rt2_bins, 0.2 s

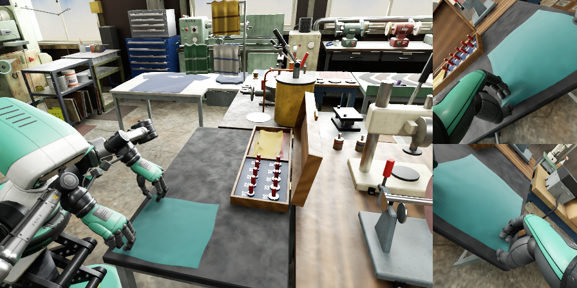R 460 -93 14, 2 0 -100, 100 -6 2, 20, tips 15 31 123, 23 67 124, 6 65 124, -10 40 64, -21 39 58. L 477 113 14, 2 0 -100, -100 10 -2, 17, tips 16 -33 123, 23 -65 125, 6 -65 124, -10 -40 64, -21 -39 57. Base. Camera 829 -575 606, -16 87 -47, 99 16 -3

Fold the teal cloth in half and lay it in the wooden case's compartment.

0 129 128 128 128 128 128 237 128 129 128 128 126 128 128 127 128 128 128 127 128 128 127 130 128 128 128 128 128 253 128 126 127 128 129 128 128 130 128 128 128 126 128 128 127 128 128 128
